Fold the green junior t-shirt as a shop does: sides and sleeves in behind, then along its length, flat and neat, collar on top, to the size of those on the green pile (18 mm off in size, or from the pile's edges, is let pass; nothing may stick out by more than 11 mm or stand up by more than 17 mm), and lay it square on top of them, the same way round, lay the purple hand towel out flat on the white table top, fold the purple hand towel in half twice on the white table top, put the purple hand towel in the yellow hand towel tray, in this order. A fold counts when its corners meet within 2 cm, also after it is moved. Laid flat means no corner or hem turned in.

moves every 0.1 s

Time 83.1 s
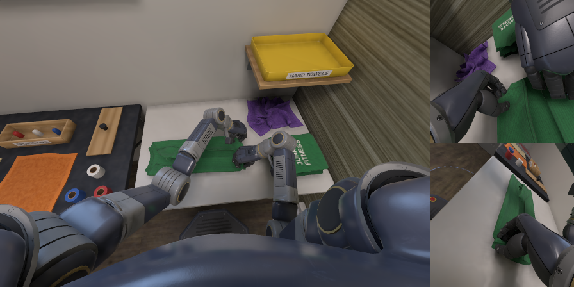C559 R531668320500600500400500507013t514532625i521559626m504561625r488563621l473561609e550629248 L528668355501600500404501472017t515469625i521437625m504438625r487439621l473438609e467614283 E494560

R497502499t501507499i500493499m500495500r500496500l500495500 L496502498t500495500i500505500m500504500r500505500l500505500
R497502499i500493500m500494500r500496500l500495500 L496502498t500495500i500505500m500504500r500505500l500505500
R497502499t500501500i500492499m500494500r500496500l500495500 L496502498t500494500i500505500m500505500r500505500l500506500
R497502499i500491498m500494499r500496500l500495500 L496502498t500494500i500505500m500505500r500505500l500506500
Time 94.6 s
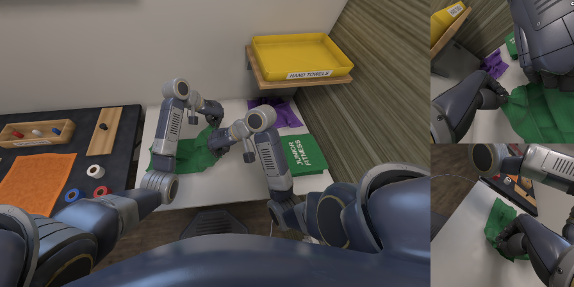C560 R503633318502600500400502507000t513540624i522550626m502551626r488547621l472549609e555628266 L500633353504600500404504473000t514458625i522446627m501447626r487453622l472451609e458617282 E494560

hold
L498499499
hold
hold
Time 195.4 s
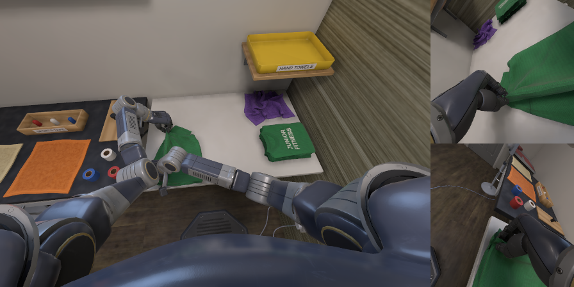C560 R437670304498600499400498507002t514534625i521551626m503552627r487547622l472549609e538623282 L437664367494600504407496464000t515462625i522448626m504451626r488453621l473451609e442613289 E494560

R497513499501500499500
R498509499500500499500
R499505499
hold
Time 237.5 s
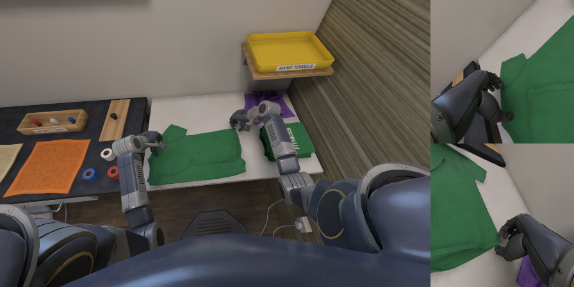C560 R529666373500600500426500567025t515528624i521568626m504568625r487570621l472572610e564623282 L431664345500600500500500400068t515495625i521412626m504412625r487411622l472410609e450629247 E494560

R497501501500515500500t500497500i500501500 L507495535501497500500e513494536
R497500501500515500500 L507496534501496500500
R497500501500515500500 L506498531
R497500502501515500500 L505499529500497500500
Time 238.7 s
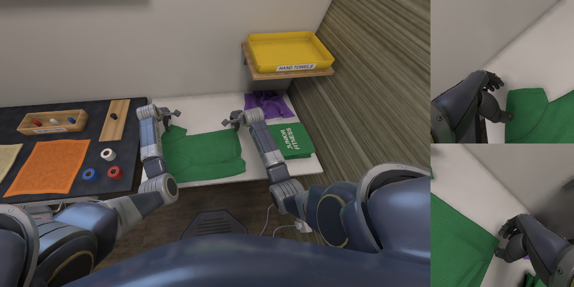C560 R526667375500600500478500598029t515525624i521569626m504569625r487570621l472572610e557625276 L437666380500600499510499400068t515495625i521412626m504412625r487411622l472410609e457619279 E494560

R499500500 L501501507501499500500
R500499499500501500500
R500499499
hold
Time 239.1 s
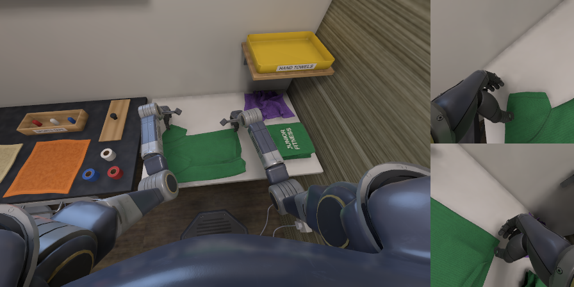C560 R526667375500600500481500598029t515525624i521569626m504569625r487570621l472572610e557626276 L437666383500600500511500401068t515495625i521412626m504412625r487411622l472410609e457618281 E494560

hold
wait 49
R500500499 L500501499t500501500m500502500r500502500l500501500
R500501499 L501502500t500493500i500509500m500510500r500510500l500509500
R500502499500501499500 L500502500t500491500i500511500m500512500r500512500l500512500
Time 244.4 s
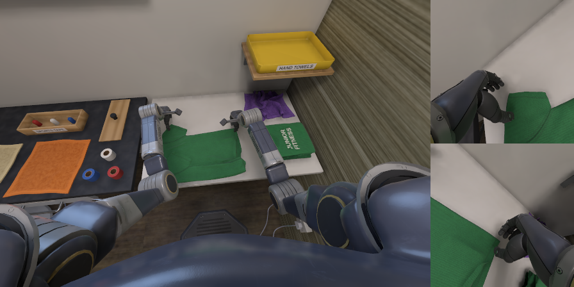C560 R526668375500600500481500598029t515525624i521569626m504569625r487570621l472572610e557626276 L437667383500600500511500401065t515494625i521414626m504415625r487414622l472413609e457618281 E494560

R501503499 L500502500t500491500i500511500m500512500r500512500l500511500
R500503499 L500503501t500491500i500512500m500512500r500512500l500511500
R500503499 L500504501t500491500i500506500m500505500r500505500l500505500
R500503499500501500500 L500504501t500490500i500507500m500505500r500505500l500505500
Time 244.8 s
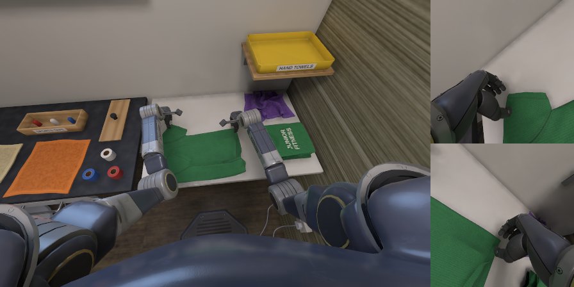C560 R526669375500600500482500598029t515525624i521569626m504569625r487570621l472572610e557626276 L437668383500600500511500401038t515482625i521429626m504430625r487429622l472427609e457617282 E494560

R501503500 L500503501t500496499i500505499
R501503500 L500503501t501482495i500513497m500507498
R501503500 L500504501t500494498i500504499m500501499
R500503499500501500500 L500504501t501485497i500506499m500503499
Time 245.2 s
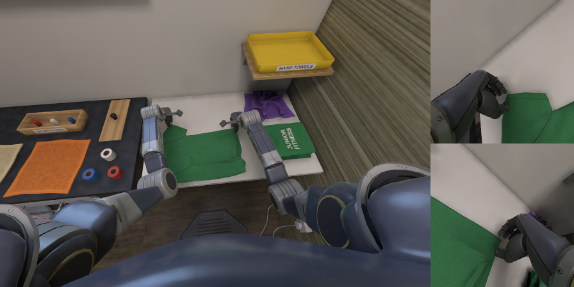C560 R526671376500600500483500599029t515525624i521569626m504569625r487570621l472572610e557626276 L437670384500600500511500401016t516468622i521438624m504435624r487431622l472429609e457617282 E494560

R500503499 L500503501t499507502i500494501m500498501
R500503499 L500503500m500498501
R501502499 L500503500t499509502i500494501
R500502499500501500500 L501503500
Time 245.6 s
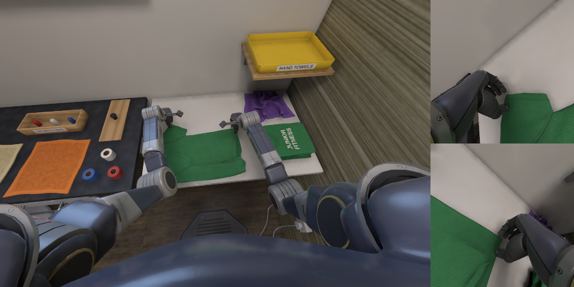C560 R526672376500600500484501599029t515525624i521569626m504569625r487570621l472572610e557626276 L437672385500600500511500401026t515473624i521433625m504432625r487431622l472429609e456616283 E494560

R500502499 L501502500
hold
hold
hold
R500502499 L500503498
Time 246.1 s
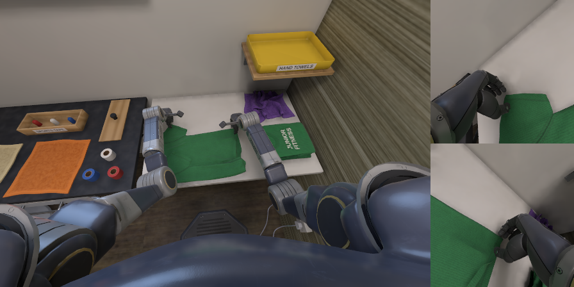C560 R526673376500600499485501599029t515525624i521569626m504569625r487570621l472572610e557626276 L438673385500600500511500401027t515474624i521432625m504432625r487431622l472429609e456616283 E494560

R500506500 L500506498
R500509500 L500509498
R500510500 L500510498
R500509499 L500509498
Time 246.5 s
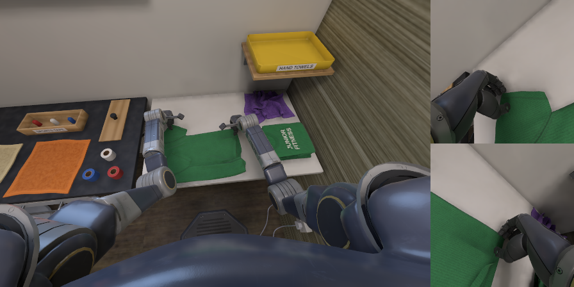C560 R526678376501600499485501599029t515525624i521569626m504569625r487570621l472572610e556626276 L438677385500600500511500401027t515474624i521432625m504432625r487431622l472429609e456616283 E494560

R500507499 L500507498
R500504499 L499504499
hold
hold
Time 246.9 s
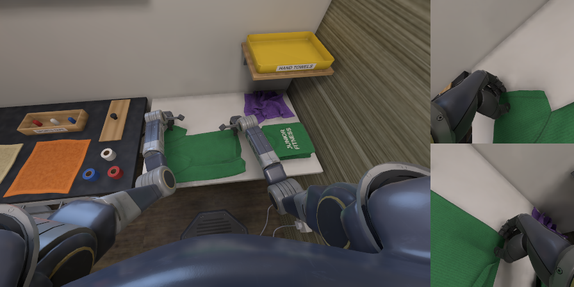C559 R526679377500600500485500599029t515525624i521569626m504569625r487570621l472572610e556626277 L437679385500600500511500401027t515474624i521432625m504432625r487431622l472429609e455616284 E494560

R500502498t500504500i500495500m500496500r500496500l500496500 L500501498t500496500i500503500m500504500r500504500l500504500
R501502497t500505500i500494500m500495500l500495500 L500501496t500495500i500504500r500505500l500505500
R501502496i500494500m500495500r500496500 L500502495i500504500m500505500r500505500l500505500
R501502495t500505500i500494500m500495500r500496500l500494500 L500502496t500496500i500504500m500505500r500505500l500506500
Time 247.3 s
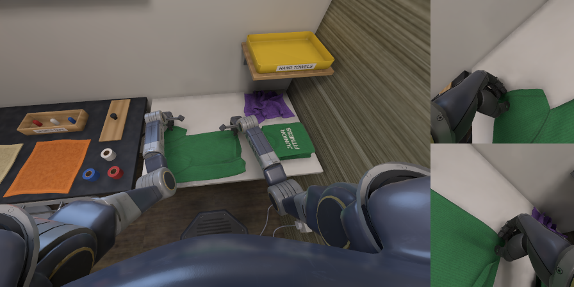C559 R526679376500600500485500599019t515529624i521563626m504564625r487565621l472567610e556626276 L437679384500600500511500401018t515469624i521436625m504437625r487436622l472434609e456617283 E494560

R501502495t500504500i500494500m500495500r500496500l500494500 L500501496t500497500i500504500m500505500r500505500l500506500
R500502496500500500500t500504500i500494500m500495500r500496500l500494500 L500501496t500497500i500504500m500505500r500505500l501506500
R500502496t500504500i500493500m500495500r500496500l500494500 L501502496t500497500i500504500m500505500r500505500l501506500
R501502496t500504500i500493500m500495500r500496500l500494500 L501502496t500497500i500504500m500505500r500505500l500506500
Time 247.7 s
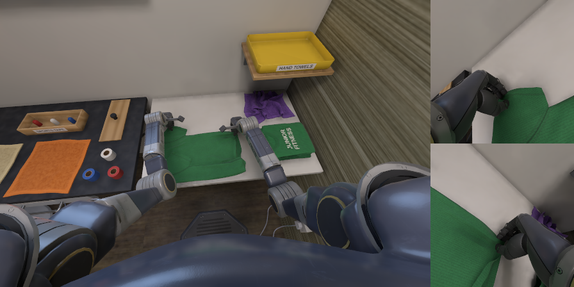C559 R526678375500600500485500599008t515533624i521556626m504557625r487560621l472559610e556626275 L438679383500600500511500401009t515466624i521441625m504443625r487443622l473442609e456618282 E494560

R501502495t501504500i500493499m500495500r500495500l500494500 L501501495t500497500i500505500m500505500r500505500l500506500
Rt500505500i500492498m500495500r500495500l500494500 Lt500497501i500505500m500505500r500505500l500506500
R501502497m500495500r500495500l500494499 L500501497t500498501i500505500m500505500r500505500l500506500
Rt500505500m500494500r500495500l501494499 Lt500497501i500505500m500506500r500506500
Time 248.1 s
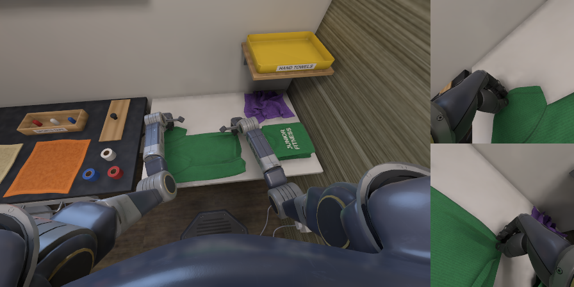C559 R527678374500600500485500599001t515536625i522551626m504552626r487554621l472552609e556626274 L438678382500600500511500401000t515462625i521446626m504448626r487449622l472450610e456618281 E494560

Rm500494500r500495500 Lt500495500i500506500m500506500r500505500
Rt501511497i499494498m500497498r500493500 Lt500494500i500507499m500505499
Rt503529488i498484493m500492495 Lt500492499
Rt506543476i497475487m501488492 Lt501487496i499508497m501505497
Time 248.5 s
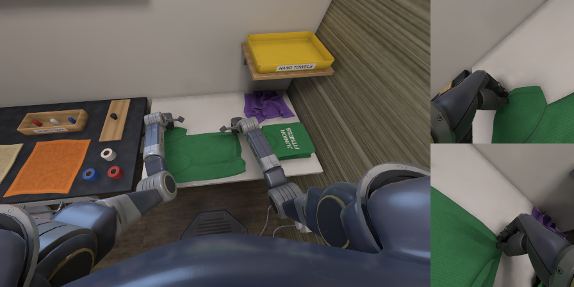C559 R527678374500600500485500599000t514538625i519551626m503550626r487547622l473549609e556627274 L438678382500600501511501401000t515461626i522447626m504450627r487453622l472451610e456618281 E494560

Rt507546472i497472485m501487492 Lt503470486i497518492m501510494
Ri499472485 Lt506457474i496526487m502515492
R500502498 Lt506454470i495529485m502515491
Rm499486492 Lt506455471
hold
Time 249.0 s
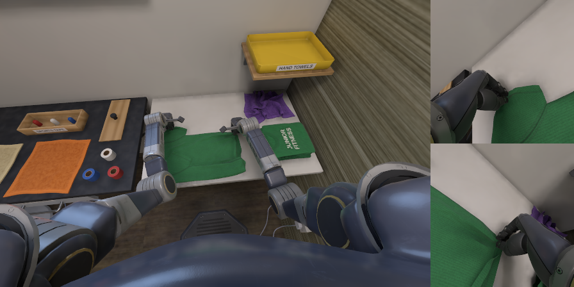C559 R527678374500600500485500599000t515539624i522551626m506551626r487547621l473549609e556627274 L438678382500600500511500401000t515458625i523447626m503452626r487453622l472451610e456618281 E494560

hold
hold
R500498497501503500500 L501492497501500500500
R500495497503505501500 L501481495503500500500
R500493496504504501500 L501476493504500500500
